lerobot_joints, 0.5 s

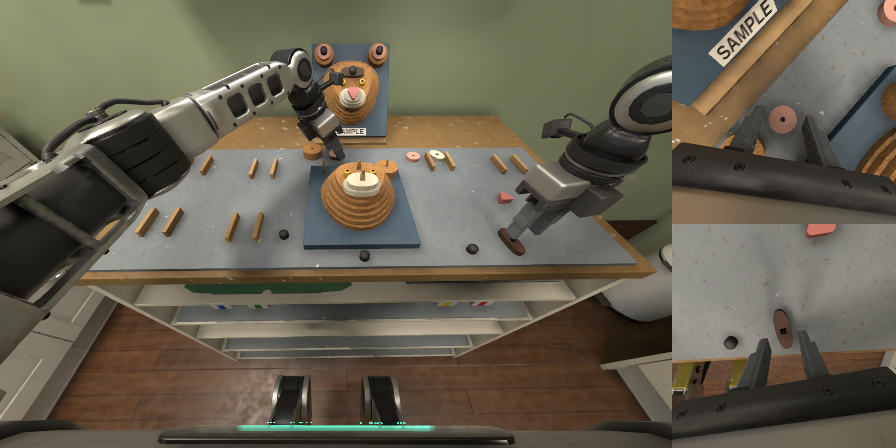R joints 120 75 -118 121 97 -88 33, 356 -323 55, 0 0 -100, 18 -98 0, 34. L joints 82 6 -74 43 84 -72 -24, 636 4 31, 22 -37 -90, -86 -52 0, 48. Torso joints 342. Base. Head 0 50. Camera 117 0 351, 64 0 -77, 0 -100 0
{"right_j1.pos": 120.2, "right_j2.pos": 75.3, "right_j3.pos": -118.0, "right_j4.pos": 120.8, "right_j5.pos": 97.0, "right_j6.pos": -87.8, "right_j7.pos": 33.2, "right_grip.pos": 31, "left_j1.pos": 82.3, "left_j2.pos": 5.7, "left_j3.pos": -73.7, "left_j4.pos": 43.3, "left_j5.pos": 83.7, "left_j6.pos": -71.7, "left_j7.pos": -24.3, "left_grip.pos": 43, "t1.pos": 342.3, "forward.pos": 0.0, "left.pos": 0.0, "turn_left.pos": 0.0, "pan.pos": 0.1, "tilt.pos": 50.0}

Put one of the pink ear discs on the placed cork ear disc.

{"right_j1.pos": 120.2, "right_j2.pos": 75.3, "right_j3.pos": -118.0, "right_j4.pos": 120.8, "right_j5.pos": 97.0, "right_j6.pos": -87.8, "right_j7.pos": 33.2, "right_grip.pos": 31, "left_j1.pos": 81.9, "left_j2.pos": 5.7, "left_j3.pos": -73.6, "left_j4.pos": 43.1, "left_j5.pos": 83.5, "left_j6.pos": -71.4, "left_j7.pos": -24.5, "left_grip.pos": 0, "t1.pos": 342.3, "forward.pos": 0.0, "left.pos": 0.0, "turn_left.pos": 0.0, "pan.pos": 0.1, "tilt.pos": 50.0}
